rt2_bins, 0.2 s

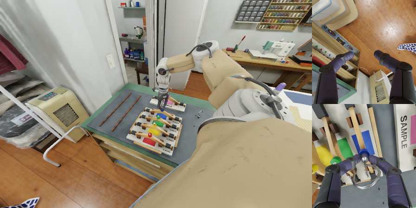R 390 -490 118, 0 0 -100, 0 -100 0, 13, tips 0 -13 146, 0 16 147. L 375 248 228, -1 0 -100, 39 92 0, 41, tips 0 29 146, 0 -29 146. Base. Head -48 43. Camera 72 -63 650, 49 -55 -68, -75 -67 0

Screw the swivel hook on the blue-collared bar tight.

0 128 128 127 127 127 128 255 128 130 128 128 126 128 128 128 128 128 128 128 172 128 128 128 128 128 128 128 128 128 128 128
